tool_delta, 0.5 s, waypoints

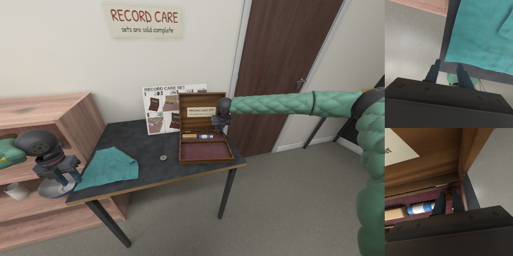R 169 479 686, -2 95 30, 100 0 5, 15. L -495 479 314, 0 100 0, 97 0 25, 40. Base. Camera 534, 0 56 83, 100 0 0

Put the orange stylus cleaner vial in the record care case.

R498500506500500500496 L500500500 B500500500
